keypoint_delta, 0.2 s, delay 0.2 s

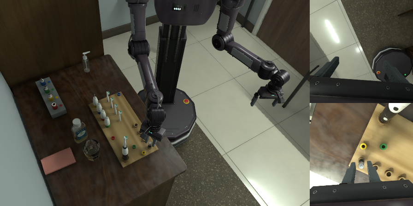R 61 1194 639, -7 99 -12, -88 -1 48, 28. L 662 1150 869, 0 100 0, -100 0 -4, 110. Base. Camera 1256, 6 80 59, 100 -7 0

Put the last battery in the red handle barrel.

R500500500476501513524501487 L500500500500500500500500500 B500500500
